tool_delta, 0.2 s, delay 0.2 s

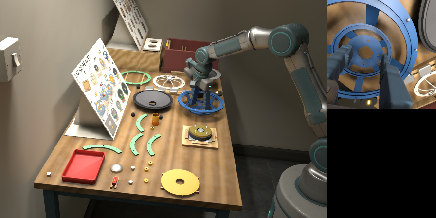R 200 738 1410, -9 99 11, -64 -14 75, 68. Base. Camera 762, 4 49 87, 100 -8 0

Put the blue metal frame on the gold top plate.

R500499507500500500522 B500500500
